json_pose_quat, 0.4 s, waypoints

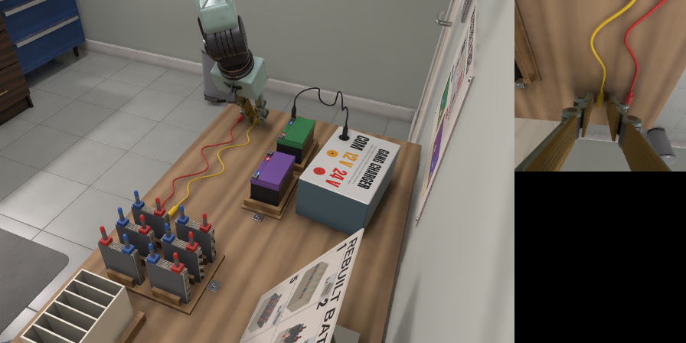R 852 -380 29, 47 -4 -88, 8 100 0, 27. Base. Camera -142 -784 715, 71 28 -64, 38 -92 2
{"arm": {"position": [0.852, -0.380, 0.029], "rotation": [0.242, 0.038, 0.970, -0.009], "gripper": 0.027}, "base": [0.000, 0.000, 0.000]}

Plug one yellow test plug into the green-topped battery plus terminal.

{"arm": {"position": [0.852, -0.380, 0.028], "gripper": 0.000}}
